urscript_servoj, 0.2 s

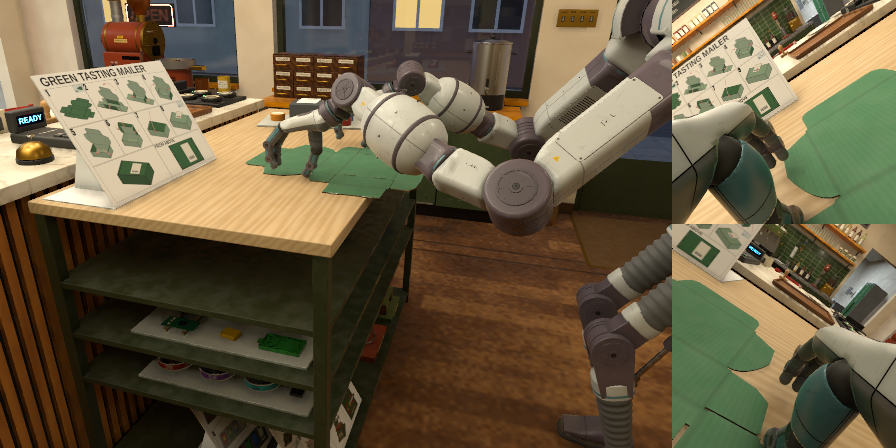R joints 58 23 -21 100 13 -73 24, 859 -197 891, 25 0 -97, 97 0 25, 61, tips 22 18 153, 30 99 154, 6 100 154. L joints 69 24 -35 88 16 -67 33, 925 159 890, 24 -1 -97, -97 0 -24, 62, tips 21 -17 153, 30 -99 154, 6 -99 155. Torso joints 446. Base. Camera 469 1294 1240, 26 -88 -39, -96 -29 1
servoj([1.0048, 0.3932, -0.3723, 1.7517, 0.2182, -1.2713, 0.4264]) # right
rq_move(125) # right
set_thumb([0.022, 0.018, 0.153]) # right
set_index([0.030, 0.099, 0.154]) # right
set_middle([0.006, 0.100, 0.154]) # right
servoj([1.2065, 0.4258, -0.6048, 1.5418, 0.2845, -1.1776, 0.5807]) # left
rq_move(123) # left
set_thumb([0.021, -0.017, 0.153]) # left
set_index([0.030, -0.099, 0.154]) # left
set_middle([0.006, -0.099, 0.155]) # left
set_torso([0.446])
set_base([0.000, 0.000, 0.0000])

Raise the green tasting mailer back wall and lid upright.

servoj([1.0035, 0.3932, -0.3726, 1.7505, 0.2187, -1.2700, 0.4261]) # right
rq_move(115) # right
set_thumb([0.022, 0.014, 0.153]) # right
servoj([1.2065, 0.4256, -0.6052, 1.5406, 0.2849, -1.1774, 0.5802]) # left
rq_move(117) # left
set_thumb([0.021, -0.014, 0.153]) # left
set_middle([0.006, -0.098, 0.154]) # left
set_base([0.000, 0.000, -0.0001])
